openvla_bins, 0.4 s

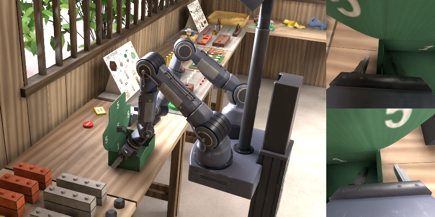R -148 151 2027, -59 65 48, 28 -39 88, 75. L -207 245 1828, -59 71 38, 27 -28 92, 66. Base. Camera 1030, 6 -90 -42

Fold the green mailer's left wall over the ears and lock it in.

130 87 109 128 128 128 175 131 78 105 128 128 128 153 128 128 128
